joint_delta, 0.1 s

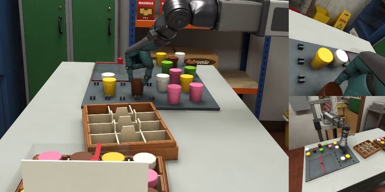R joints -6 92 93 -28 -66 51, 715 2 940, 1 0 -100, 77 -64 1, 15, tips 15 21 121, 15 70 123, 7 32 75, -8 28 67, -17 30 58. Torso joints 621. Base. Camera 753 1011 1240, -6 -94 -33, -100 5 3

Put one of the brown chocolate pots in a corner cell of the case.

R500520501504482490485t502522493i503478495m500499497r500500497l500500500
